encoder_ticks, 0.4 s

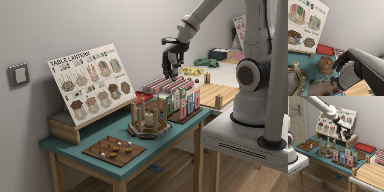R joints 19 0 130 -35 18 35, 543 -178 216, 0 0 -100, 85 -53 0, 29, tips 21 41 177, 33 92 178, 9 92 178, -14 57 94, -30 55 84. Torso joints 590. Base. Camera -337 1160 720, 58 -73 -35, -79 -61 -3
2268,2052,3528,1652,2248,2445,29,21,41,177,33,92,178,9,92,178,-14,57,94,-30,55,84,590,0,0,2048

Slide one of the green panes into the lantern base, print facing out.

2337,2072,3510,2017,2208,1996,30,21,40,176,34,93,178,9,92,178,-14,58,93,-30,55,84,590,0,0,2048
